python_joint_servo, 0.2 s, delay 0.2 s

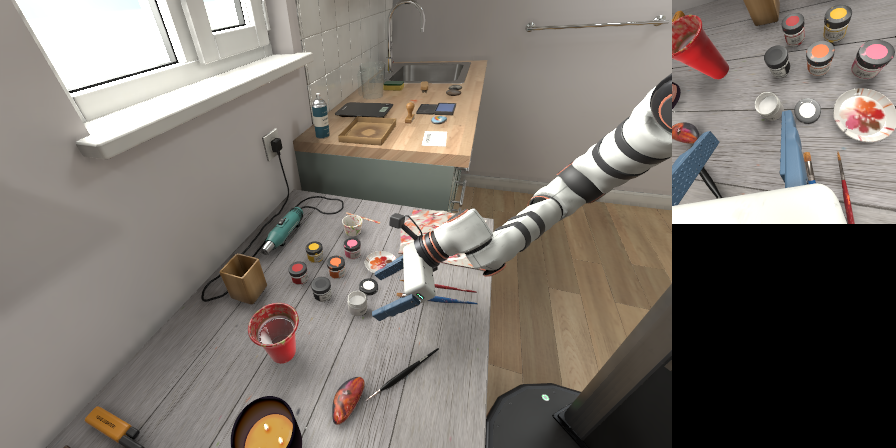R joints -25 32 108 -13 -47 -120, 401 -398 831, 65 -39 -65, -51 -86 0, 96. Torso joints 793. Camera 632 22 1345, -25 -76 -60, -92 38 -9
arm.servo_j([-0.440, 0.550, 1.888, -0.229, -0.825, -2.095])
arm.gripper.move(0.096)
torso.move(0.793)

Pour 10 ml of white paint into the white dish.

arm.servo_j([-0.343, 0.478, 1.758, -0.236, -0.772, -2.173])
arm.gripper.move(0.076)
